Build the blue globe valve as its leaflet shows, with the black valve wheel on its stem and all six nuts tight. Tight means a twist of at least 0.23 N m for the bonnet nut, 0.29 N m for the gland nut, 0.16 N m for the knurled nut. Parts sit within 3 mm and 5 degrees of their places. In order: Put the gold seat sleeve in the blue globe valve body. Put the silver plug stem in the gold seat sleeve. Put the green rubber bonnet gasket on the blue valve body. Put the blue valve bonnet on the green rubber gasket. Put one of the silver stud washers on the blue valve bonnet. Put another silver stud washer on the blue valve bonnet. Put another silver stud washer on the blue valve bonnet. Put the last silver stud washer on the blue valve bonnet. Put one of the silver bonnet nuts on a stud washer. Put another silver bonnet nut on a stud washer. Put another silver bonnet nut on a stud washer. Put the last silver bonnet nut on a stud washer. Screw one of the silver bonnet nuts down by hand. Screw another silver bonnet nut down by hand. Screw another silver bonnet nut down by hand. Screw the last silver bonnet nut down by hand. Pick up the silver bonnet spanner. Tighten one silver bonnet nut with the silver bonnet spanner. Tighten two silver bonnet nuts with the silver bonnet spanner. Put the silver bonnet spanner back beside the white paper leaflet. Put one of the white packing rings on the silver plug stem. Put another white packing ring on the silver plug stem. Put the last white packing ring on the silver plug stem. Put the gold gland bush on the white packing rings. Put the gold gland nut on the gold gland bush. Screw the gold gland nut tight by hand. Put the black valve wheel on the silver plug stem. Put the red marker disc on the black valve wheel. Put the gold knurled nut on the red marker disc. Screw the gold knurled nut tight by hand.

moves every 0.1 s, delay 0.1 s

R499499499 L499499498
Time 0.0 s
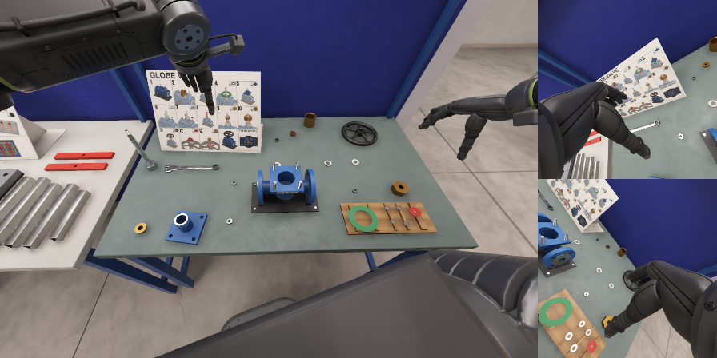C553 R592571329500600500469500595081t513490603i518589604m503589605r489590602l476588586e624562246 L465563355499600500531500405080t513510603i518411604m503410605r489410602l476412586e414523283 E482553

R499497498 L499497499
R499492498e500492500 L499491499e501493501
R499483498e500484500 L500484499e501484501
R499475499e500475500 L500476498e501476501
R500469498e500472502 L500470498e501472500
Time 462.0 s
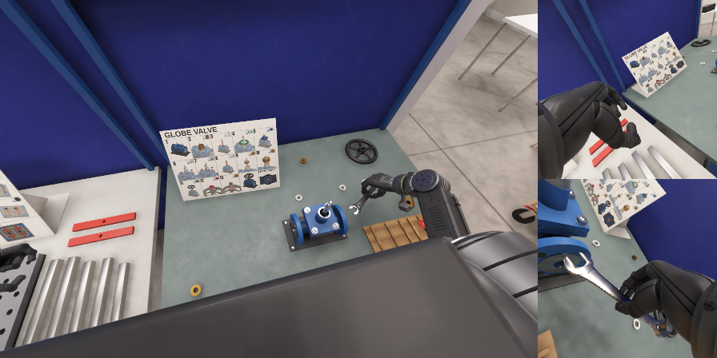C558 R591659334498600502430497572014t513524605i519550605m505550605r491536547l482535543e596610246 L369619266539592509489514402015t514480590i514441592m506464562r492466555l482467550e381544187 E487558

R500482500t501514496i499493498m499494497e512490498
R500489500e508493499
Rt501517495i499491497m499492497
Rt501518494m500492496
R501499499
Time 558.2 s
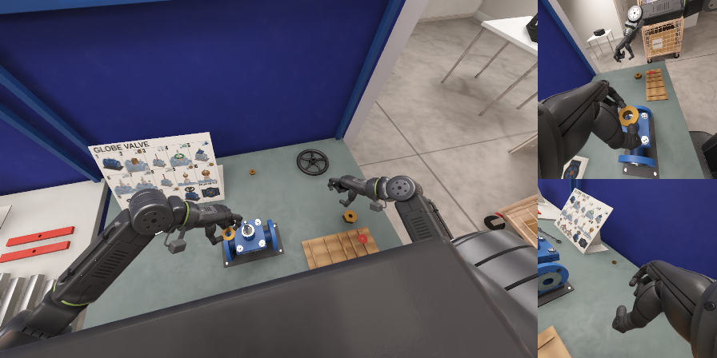C558 R555648325462592490446486583024t514514591i513565591m505537562r492534555l482533550e594610237 L476628288523592469420500440017t514482591i514441591m506463554r492464548l482466544e398606236 E487558

L515514523e508496529
L507512513
L503507506
L500503502
hold
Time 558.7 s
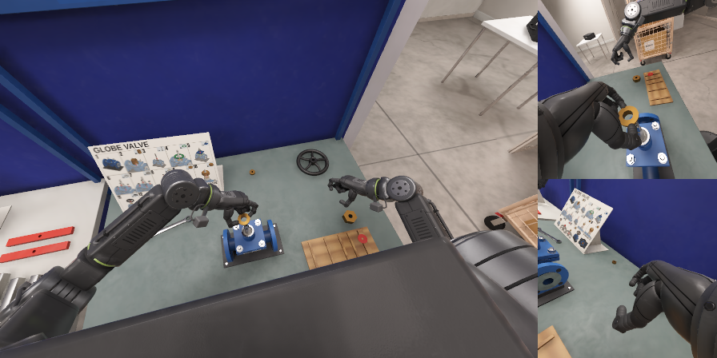C558 R555648324461592490446486583024t514514591i513565591m505537562r492534555l482533550e594610237 L483632298520592468415500447017t514482591i514441591m506463554r492464548l482466544e402605250 E487558

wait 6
L499499498
hold
hold
hold
L500503497
L501507495
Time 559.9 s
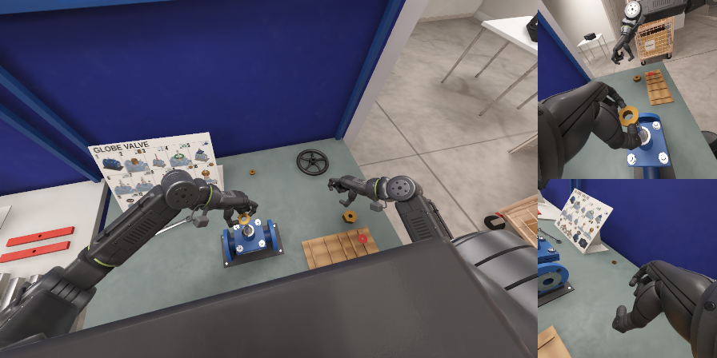C558 R555648325461592490446486583024t514514591i513565591m505537562r492534555l482533550e594610237 L483633298520593468416500446017t514482591i514441591m506463554r492464548l482466544e402605250 E487558

L501513495
L501518496
L500523498
L500526498
L499527499
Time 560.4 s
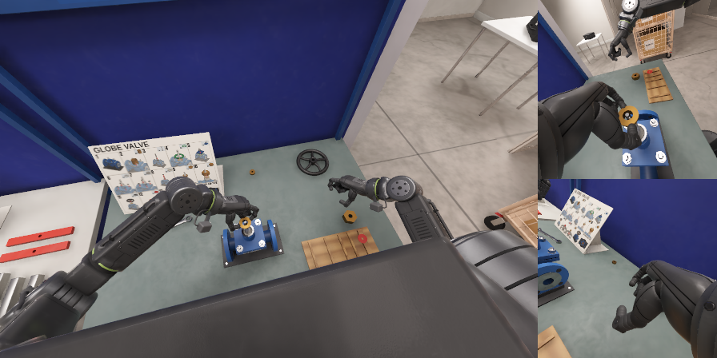C558 R555648325461592490446486583024t514514591i513565591m505537562r492534555l482533550e594610237 L484639297520592468416500446017t514482591i514441591m506463554r492464548l482466544e402607248 E487558

L499527499
L500525499
L500522498
L499519498
L499515499i501504499
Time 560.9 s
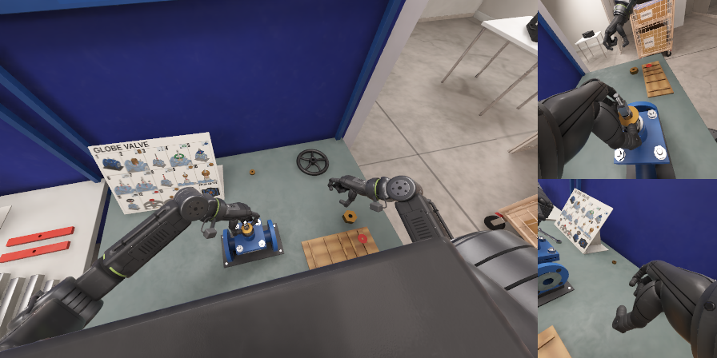C558 R555648325461592490446486583024t514514591i513565591m505537562r492534555l482533550e594610237 L484650297520592468415500447017t514482591i514441591m506463554r492464548l482466544e405609245 E487558

L500509499t500499500i500502500
L500504499t500501500i500499500
Lt500502500
Lt500502500i500499500
Lt500503500i500498500
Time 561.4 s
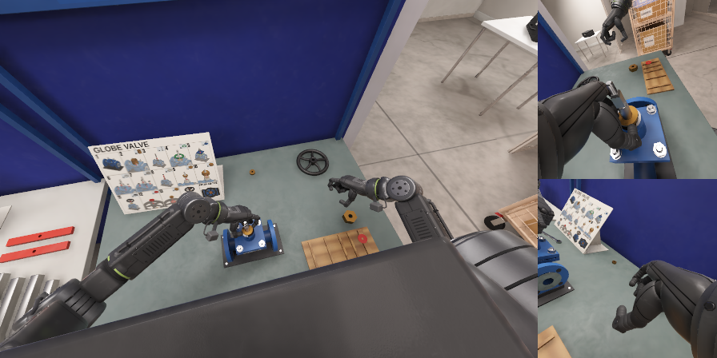C558 R555648325461592490446486583024t514514591i513565591m505537562r492534555l482533550e594610237 L484655297520592468416500446020t514483591i514439592m506463554r492464548l482466544e406610245 E487558

Lt499505500i499494500m500500501r500500501l500500501
Lt498505500i499494500m500501504r500500503l500501502
Lt499503500m500501506l500501504
Lm500501506r500500503
Ll500500503
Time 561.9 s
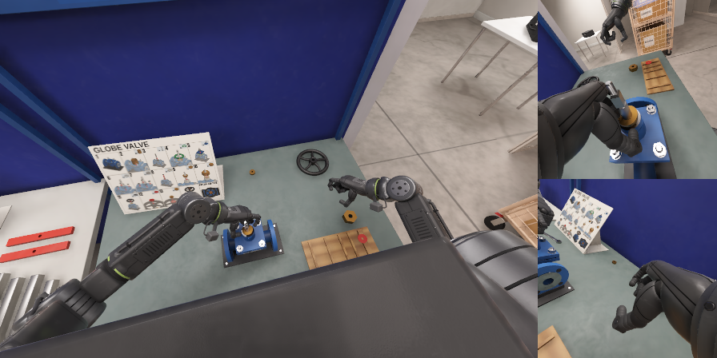C558 R555648325461592490446486583024t514514591i513565591m505537562r492534555l482533550e594610237 L484655297520593468416500446028t512489591i513433592m506464559r492465551l482467547e406610245 E487558

Lm500500502r500500502
hold
Lr500500501l501500501
Lr500501501
Lm500500501
Lr500501501
L499496498
L499493498r500501501
L499491499
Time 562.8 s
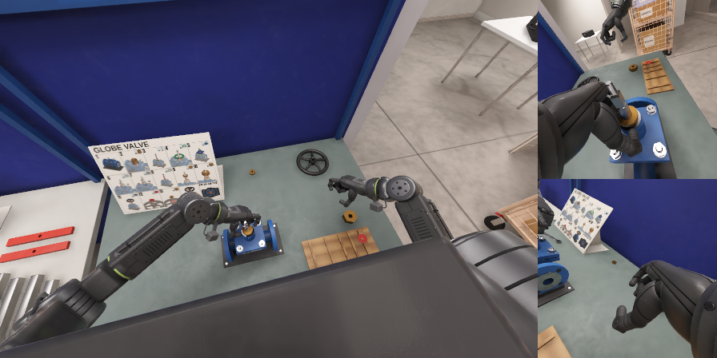C558 R555648325461592490446486583024t514514591i513565591m505537562r492534555l482533550e594610237 L484654297520593468416500446028t513489591i513432592m506464563r492466555l482467550e405610245 E487558

L499492499
hold
L500497498
hold
Lt501497500i501503500
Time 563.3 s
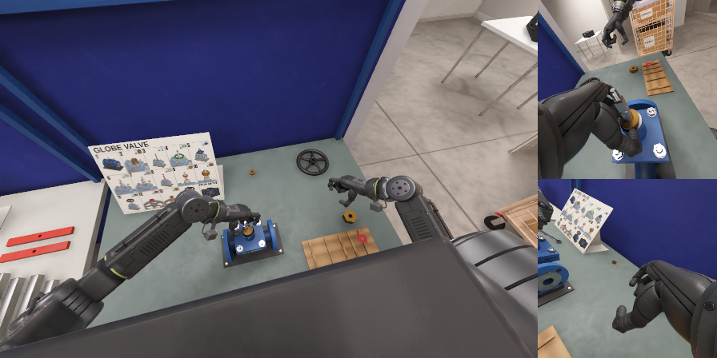C558 R555648325461592490446486583024t514514591i513565591m505537562r492534555l482533550e594610237 L484652297520593468416500446028t513489591i513432592m506464563r492466555l482467550e405609245 E487558

Lt501491500i501509500
Lt501490500i501508500
Lt500497499i500502499m500500499r500500499
Lt500504500i500502500m500499500r499500500
Lt501500500i501505500
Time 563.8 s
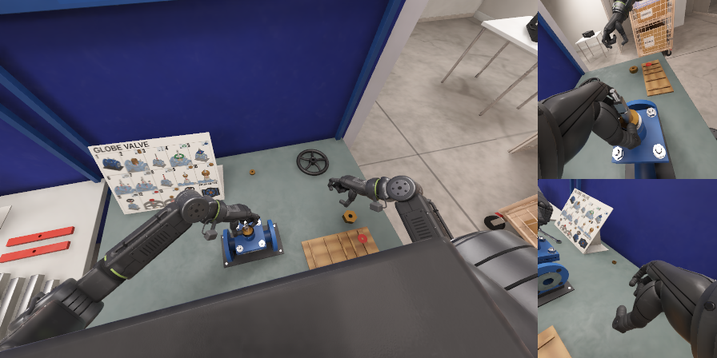C558 R555648325461592490446486583024t514514591i513565591m505537562r492534555l482533550e594610237 L484651297520593468416500446016t514481591i514440592m506464562r492466555l482467550e405609245 E487558

Lt501497500i501505500r500500501
hold
Lt500496500i500501500
Lt500497500
Lt500499500
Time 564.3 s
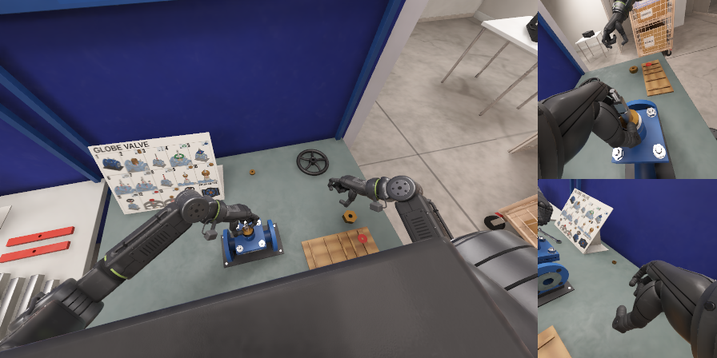C558 R555648325461592490446486583024t514514591i513565591m505537562r492534555l482533550e594610237 L484652297520593468416500446013t514479591i515445591m506463563r492467556l482467550e405609245 E487558

Lt500499499i500503499m500501499r500500499
Lt500499500i500501500m500501500r500499500
Lt500498500i500502500
Lt500499500i500499500
Li500499500
hold
Lr500501500
hold
L499501499
L499502499
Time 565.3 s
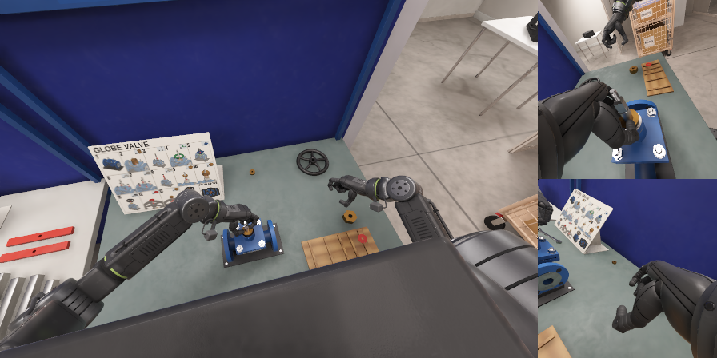C558 R555648325461592490446486583024t514514591i513565591m505537562r492534555l482533550e594610237 L484651297520593468416500446009t514476590i515445591m506464562r492466556l482467550e405609245 E487558

L499503499
L500504499
L500504499
L500504499
L500503499
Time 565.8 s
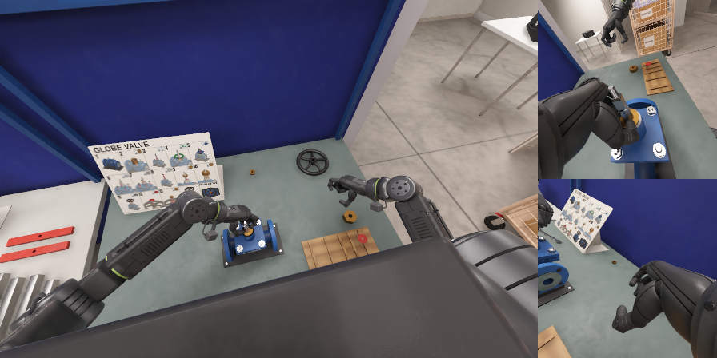C558 R555648325461592490446486583024t514514591i513565591m505537562r492534555l482533550e594610237 L484653297520592468416500446009t514476590i515445591m506464562r492467556l482467550e405610245 E487558

L500504499
L499504499t500501501
L500500499i499499501
Lt499501502
Li499498502
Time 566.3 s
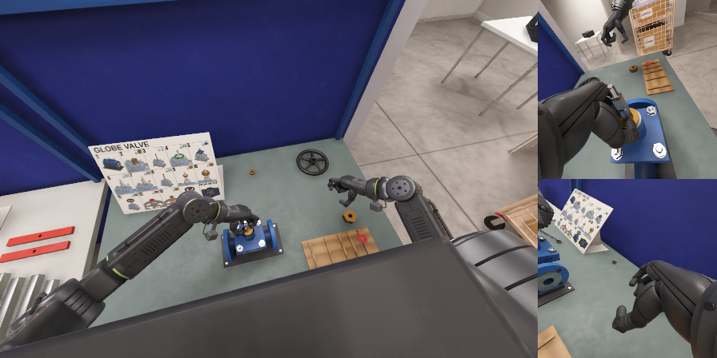C558 R555648325461592490446486583024t514514591i513565591m505537562r492534555l482533550e594610238 L484653298520593468416500446008t515476589i515446591m506464562r492467556l482467550e405610245 E487558

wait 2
Lt499502501
hold
L499499499
L499497498t498504501i499496501
L499496498t497510502i498490500
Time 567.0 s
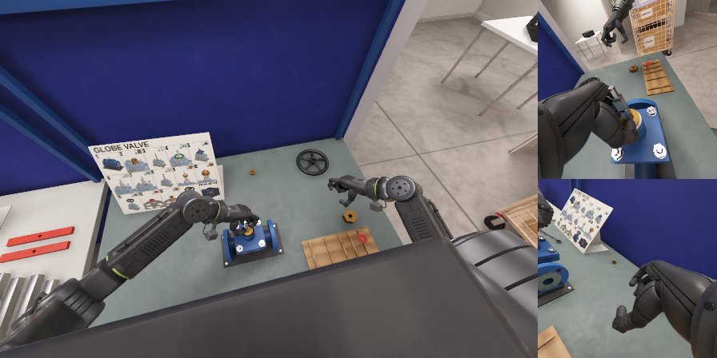C558 R555648325461592490446486583024t514514591i513565591m505537562r492534555l482533550e594610238 L484653297520593468416500446010t514477591i514445592m506464562r492467556l482467550e405610245 E487558

L499495498t498512500i498488499
Lt500508500i499493499
Lt501502498i500498499
hold
hold
hold
